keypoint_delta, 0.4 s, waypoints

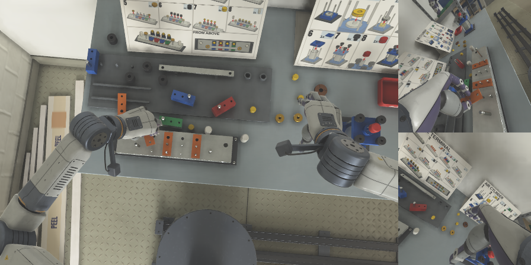R 262 814 149, 0 100 0, 8 0 100, 96, tips 15 -12 123, 21 106 124, 4 106 125, -13 107 122, -28 104 102. L -134 977 155, 1 100 4, -94 2 -33, 10, tips 15 -33 124, 23 -55 124, 6 -60 126, -10 -42 58, -22 -41 52. Camera 1078, 1 99 16, 100 -1 0

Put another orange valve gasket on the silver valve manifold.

R500500500500500500500500500t500500500i500500500m500500500r500500500l500500500 L512520487508499493491500472t500495499i500501499m501504498r500500500l501500500
